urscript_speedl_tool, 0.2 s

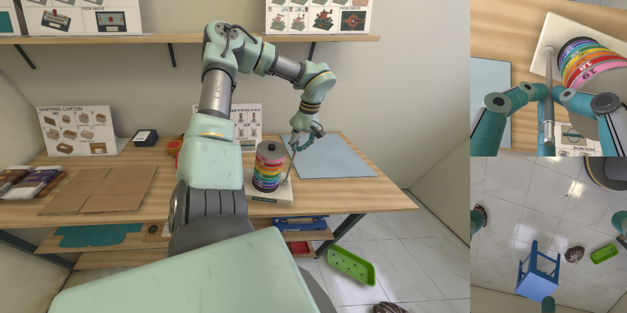R 393 326 -509, 1 100 0, 15 0 99, 140, tips 0 -79 146, 67 39 146, -68 39 147. L 236 370 482, 0 100 0, -76 0 -65, 5, tips 0 11 146, 11 -3 147, -6 -7 145. Base. Head 74 41. Camera 647, 0 66 75, 100 0 0

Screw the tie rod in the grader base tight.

speedl(in_tool([0.000, 0.000, 0.000, 0.00, 0.00, 0.00]), a=5) # right
rq_move(5) # right
set_thumb([0.000, 0.000, 0.000]) # right
set_index([0.000, 0.000, 0.000]) # right
set_middle([0.000, 0.000, 0.000]) # right
speedl(in_tool([-0.001, 0.001, 0.000, 0.00, -0.01, -1.43]), a=5) # left
rq_move(242) # left
set_thumb([0.000, 0.031, 0.009]) # left
set_index([0.030, -0.032, 0.016]) # left
set_middle([-0.032, -0.015, 0.009]) # left
set_base([0.000, 0.000, 0.00])
set_head([0.00, 0.00])
